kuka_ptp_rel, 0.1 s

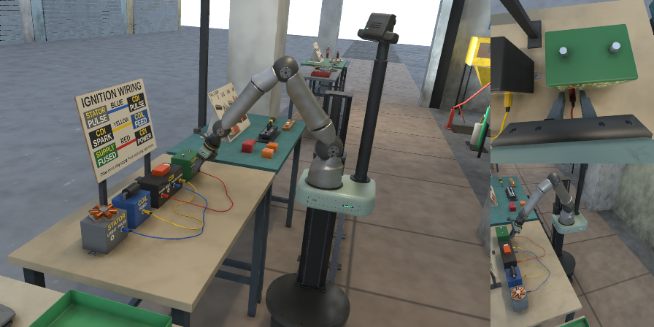R joints 64 29 -15 116 1 7 13, 146 -551 898, 0 -49 -87, -100 0 0, 27. Torso joints 496. Camera 1723 100 1585, -90 -25 -36, -29 96 6

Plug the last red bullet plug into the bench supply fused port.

PTP_REL {A1 -2.11, A2 -1.95, A3 -1.70, A4 1.29, A5 -0.28, A6 0.52, A7 0.65}
GRIP(45.4)
